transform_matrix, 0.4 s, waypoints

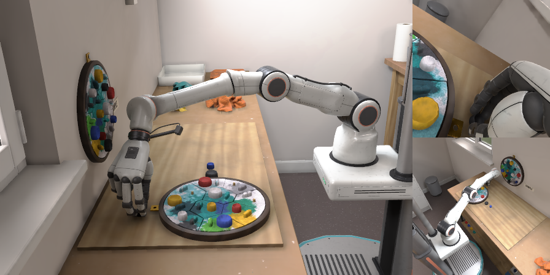R 778 360 36, 1 3 -100, 20 98 3, 14, tips 22 49 177, 34 83 178, 8 86 178, -14 57 86, -30 57 78. Base. Camera 521 1427 679, 5 -93 -37, -100 -4 -4
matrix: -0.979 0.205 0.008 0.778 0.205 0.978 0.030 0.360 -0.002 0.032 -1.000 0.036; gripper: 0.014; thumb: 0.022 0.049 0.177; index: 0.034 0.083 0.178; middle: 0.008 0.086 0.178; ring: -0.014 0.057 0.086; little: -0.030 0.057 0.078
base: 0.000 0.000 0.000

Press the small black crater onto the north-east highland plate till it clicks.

matrix: -0.981 0.196 0.007 0.774 0.196 0.980 0.037 0.359 0.001 0.038 -0.999 0.057; gripper: 0.000; thumb: 0.023 0.067 0.171; index: 0.032 0.075 0.175; middle: 0.008 0.077 0.175; ring: -0.015 0.059 0.080; little: -0.030 0.059 0.073
